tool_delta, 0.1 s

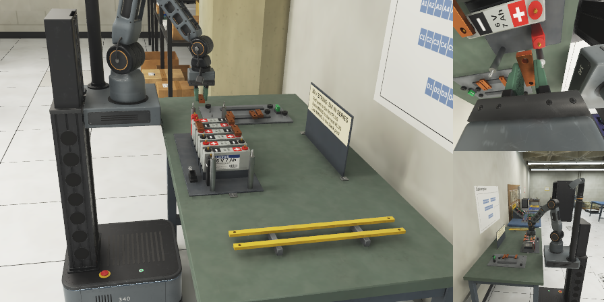R -74 571 1692, 0 100 1, -98 0 -18, 21. Base. Camera 739, 2 42 91, 100 -4 0

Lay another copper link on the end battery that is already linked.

R532519510500500498479 B500500500
